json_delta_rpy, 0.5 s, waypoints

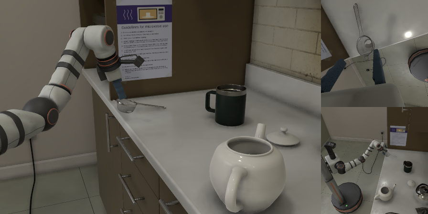R 625 -247 80, 43 -6 -90, -76 -55 -33, 88. Camera -305 -762 386, 88 36 -31, 38 -93 -1

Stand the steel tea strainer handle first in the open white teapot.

{"arm": {"position": {"x": 27.2, "y": -4.9, "z": -57.5}, "rotation": {"roll": -0.5, "pitch": 5.3, "yaw": -0.6}}}
